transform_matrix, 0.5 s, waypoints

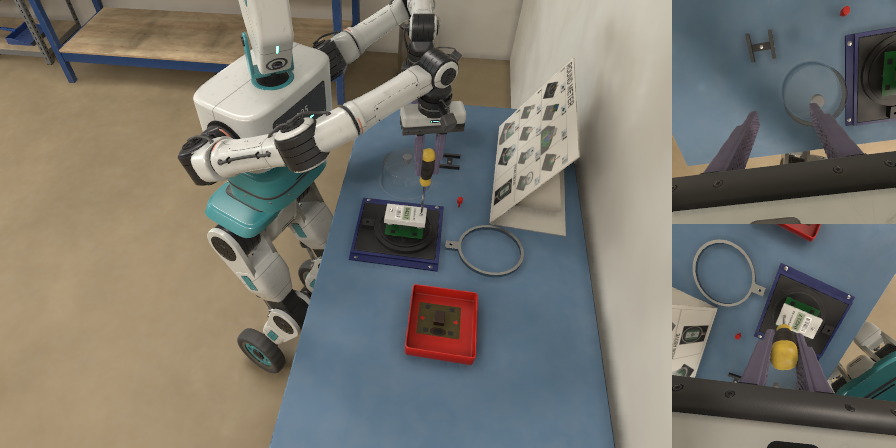R 467 44 239, 0 0 -100, -80 -60 0, 29. L 321 270 181, 0 0 -100, 38 -92 0, 73. Base. Camera 829 -788 1057, -40 53 -75, 82 56 -5
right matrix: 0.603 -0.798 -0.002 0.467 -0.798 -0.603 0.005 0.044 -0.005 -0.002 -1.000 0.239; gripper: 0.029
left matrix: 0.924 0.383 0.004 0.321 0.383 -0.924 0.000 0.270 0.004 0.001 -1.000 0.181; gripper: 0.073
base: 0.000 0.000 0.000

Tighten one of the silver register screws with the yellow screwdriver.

right matrix: 0.994 -0.108 0.001 0.466 -0.108 -0.994 -0.002 0.045 0.001 0.002 -1.000 0.233; gripper: 0.000
left matrix: 0.920 0.392 -0.003 0.320 0.392 -0.920 -0.002 0.270 -0.004 0.001 -1.000 0.181
